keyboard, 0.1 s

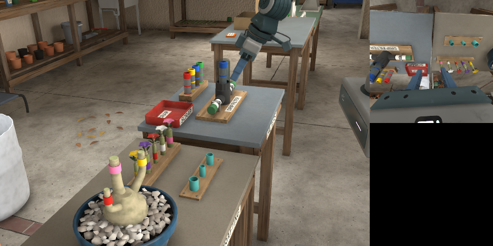R 140 358 1108, -44 89 13, -25 2 -97, 48. Base. Camera 620, -2 42 91, 100 4 0

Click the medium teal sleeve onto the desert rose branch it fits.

> a7 f4 s3 j1
